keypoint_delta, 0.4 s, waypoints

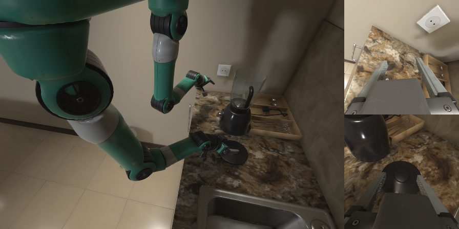R 266 634 474, 69 61 39, 49 0 -87, 72. L 224 581 898, 50 62 61, 77 -64 2, 67. Base. Camera 922, -1 68 74, 100 1 0

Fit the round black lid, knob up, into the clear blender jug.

R540558520 L500500500500500500500500500 B500500500
